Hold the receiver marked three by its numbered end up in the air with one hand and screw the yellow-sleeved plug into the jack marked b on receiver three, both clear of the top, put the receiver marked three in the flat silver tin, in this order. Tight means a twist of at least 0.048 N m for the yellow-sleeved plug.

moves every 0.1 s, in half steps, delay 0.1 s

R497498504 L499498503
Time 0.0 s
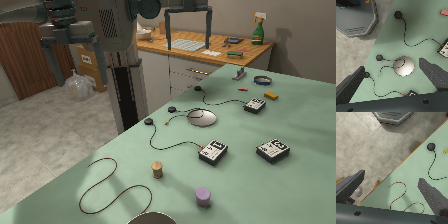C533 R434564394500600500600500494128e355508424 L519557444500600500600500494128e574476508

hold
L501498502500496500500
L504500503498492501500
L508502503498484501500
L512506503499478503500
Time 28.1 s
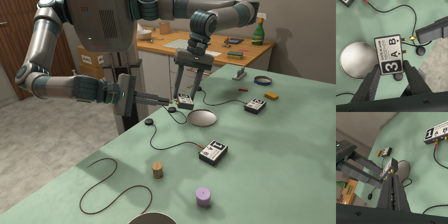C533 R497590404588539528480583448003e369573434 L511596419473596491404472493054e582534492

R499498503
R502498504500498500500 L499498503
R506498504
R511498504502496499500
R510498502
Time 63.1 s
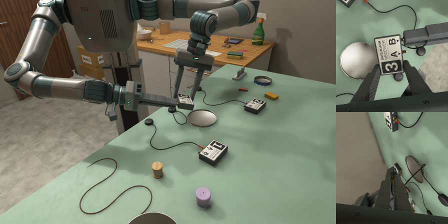C533 R505592404596527507476572565008e361569432 L511596419473596490404472493054e583532492

R496498502521506501500
hold
hold
R496496502500500500500
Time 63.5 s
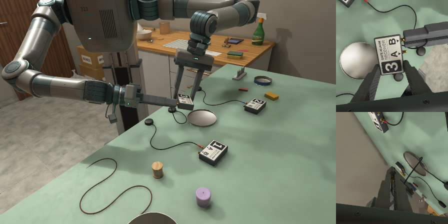C533 R504592404596527507477565572008e361569432 L511596419473596490404472493054e583532492

R496496502500500500510
R498498501500500500508
R499498503
hold
R498496505475494499500
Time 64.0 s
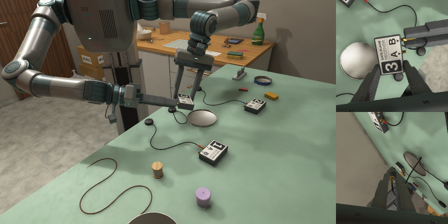C533 R504592404596527507477565572016e361569432 L511596419473596490404472493054e583532492

R497496504434482496500
R497498504394470495500
R499498503370464493500
R499498503361460493500
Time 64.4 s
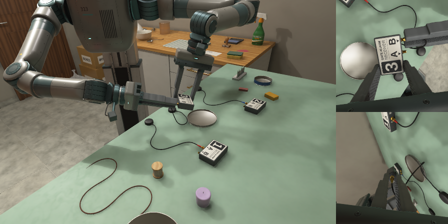C533 R504592404596527507472587540016e361572434 L511596419473596490404472493054e583532492

R499498503359460492500
R498498501357460493500
R497498504356460491500
R497496504356460491500
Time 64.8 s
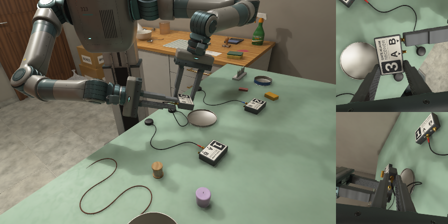C533 R505592404596527507478589460016e363578437 L511596419473596490404472493054e583532492

R497496504359460492500
R499496503359460492500
R499498503357460493500
R499498503357460493500
